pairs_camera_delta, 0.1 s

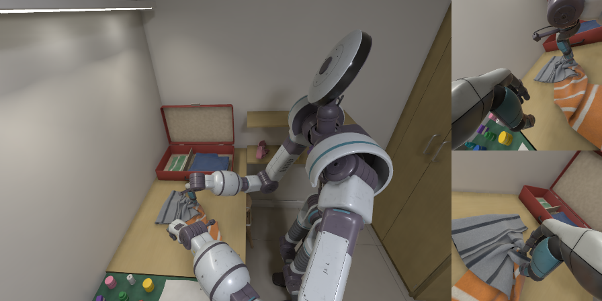R -198 304 1296, 7 85 53, -42 -45 79, 31, tips 21 32 153, 29 84 154, 6 84 154. L -206 413 979, -7 76 65, 76 46 -45, 40, tips 21 -28 153, 30 -88 154, 6 -88 154. Base. Camera 1056, -6 -83 -56

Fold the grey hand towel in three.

R: position x=+0 y=+4 z=+3 grip=+1 thumb thumb_x=+0 thumb_y=+0 thumb_z=+0 index index_x=+0 index_y=+0 index_z=+0 middle middle_x=+0 middle_y=+1 middle_z=+0 | L: position x=+0 y=+0 z=+0 thumb thumb_x=+0 thumb_y=+0 thumb_z=+0 index index_x=+0 index_y=-1 index_z=+0 middle middle_x=+0 middle_y=-1 middle_z=-1 | base forward=+0 left=+0 turn_left=+0.0
